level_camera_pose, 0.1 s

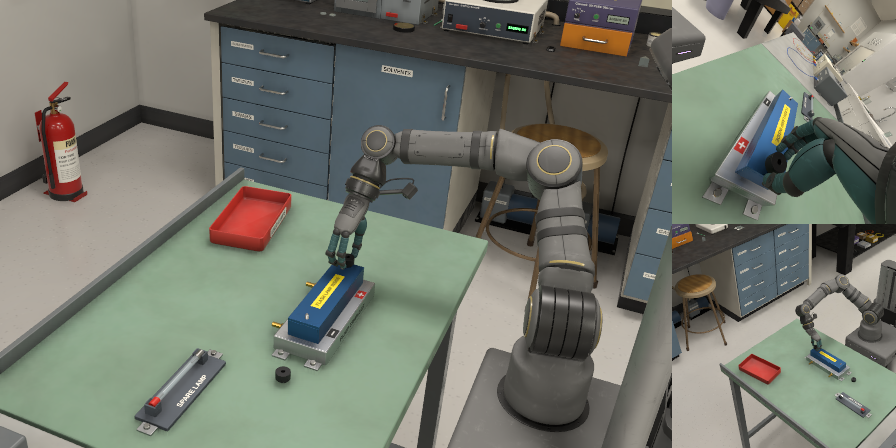R 59 756 1182, 0 100 0, -59 0 -81, 31, tips 13 17 104, 18 61 105, 3 60 105. Base. Camera 842, 3 50 86, 100 -5 0
R515689545500600500441500419031t500500500i500500500m500500500 B500500500

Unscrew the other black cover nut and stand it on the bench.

R515689546500600500403500477031t500499500i499500500
